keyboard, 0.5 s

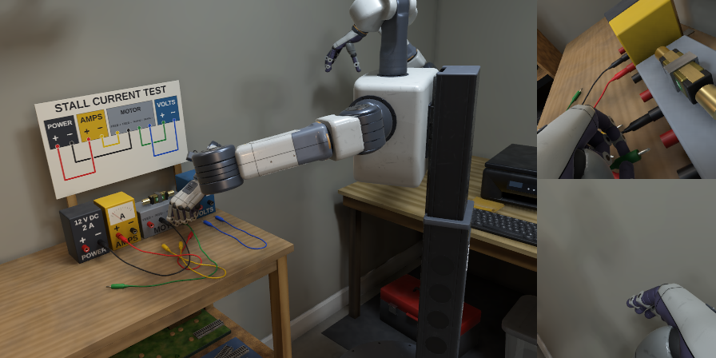R 260 243 1768, 0 100 0, -90 0 44, 96, tips 15 -12 123, 21 106 124, 4 106 125, -13 107 122, -28 104 102. L -278 583 1218, -12 99 3, 71 7 70, 0, tips 17 -36 105, 19 -55 108, 7 -45 63, -10 -43 56, -22 -42 51. Base. Camera 614, -2 35 94, 100 6 0

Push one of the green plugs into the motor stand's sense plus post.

-
